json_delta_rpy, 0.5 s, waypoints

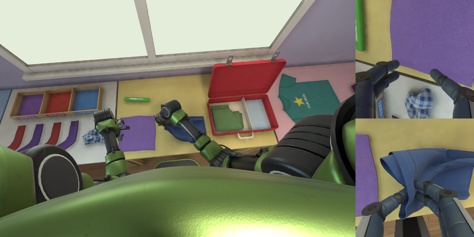R 398 23 119, 6 -19 -98, 8 -98 20, 1, tips 0 -13 142, 12 5 146, -12 5 146. L 396 320 103, 34 0 -94, -94 0 -34, 54, tips 0 36 145, 12 -35 146, -12 -35 147. Base. Head -6 69. Camera 88 -4 1001, 36 -4 -93, -10 -100 0

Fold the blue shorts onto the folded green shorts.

{"right": {"position": {"x": 0.3, "y": -16.4, "z": 24.1}, "rotation": {"roll": -4.6, "pitch": 0.6, "yaw": 3.1}, "grip": 0.00, "thumb": {"thumb_x": 0.0, "thumb_y": 17.0, "thumb_z": -8.0}, "index": {"index_x": 0.0, "index_y": -16.3, "index_z": -9.1}, "middle": {"middle_x": 0.0, "middle_y": -16.5, "middle_z": -8.7}}, "left": {"position": {"x": 0.1, "y": 0.0, "z": 0.0}, "thumb": {"thumb_x": 0.0, "thumb_y": 0.2, "thumb_z": 0.0}, "index": {"index_x": 0.0, "index_y": -0.3, "index_z": 0.0}, "middle": {"middle_x": 0.0, "middle_y": -0.1, "middle_z": 0.0}}, "base": {"forward": -0.2, "left": 0.0, "turn_left": 0.0}, "head": {"pan": 0.1, "tilt": 0.0}}
